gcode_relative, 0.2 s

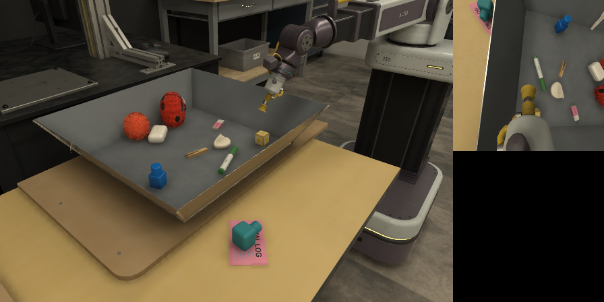R 732 -164 168, 53 -12 -84, 29 -91 31, 40. Camera 1387 268 519, -65 -55 -52, -64 77 -1

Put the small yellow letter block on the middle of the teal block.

G91 G1 X-40.5 Y-22.2 Z-4.7 A0.8 B6.1 C-1.0 S40.0
